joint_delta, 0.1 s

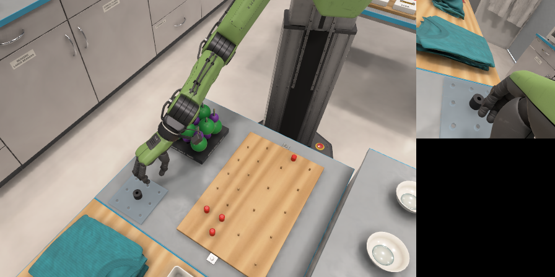R joints 21 30 74 -63 50, 584 -473 35, 14 -3 -99, 62 -78 11, 32, tips 15 23 124, 24 70 125, 7 70 125, -10 41 66. Torso joints 739. Base. Camera 1052 -234 843, -61 -10 -79, -16 99 0

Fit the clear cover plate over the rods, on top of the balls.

R509499488504495500t500500500i500500500m500500500r500500500 B500500500
